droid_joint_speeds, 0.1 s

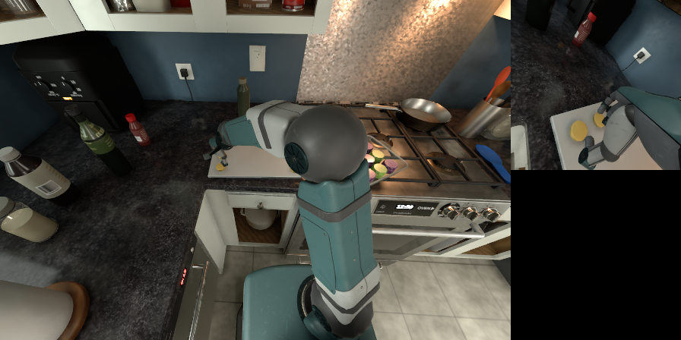R joints -32 22 106 16 0, 543 320 980, 0 0 -100, 85 53 0, 32, tips 16 14 108, 16 79 109, 6 43 74. Torso joints 592. Base. Head 0 50. Camera 17 174 1539, 64 0 -77, 0 -100 0

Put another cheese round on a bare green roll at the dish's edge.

[-0.01, 0.03, 0.02, -0.05, 0.01, 0.67, 0.000, 0.000, 0.000, 0.000, 0.000, 0.000, 0.000, 0.000, 0.000, 0.000, 0.000, 0.000, 0.00, 0.00, 0.00]
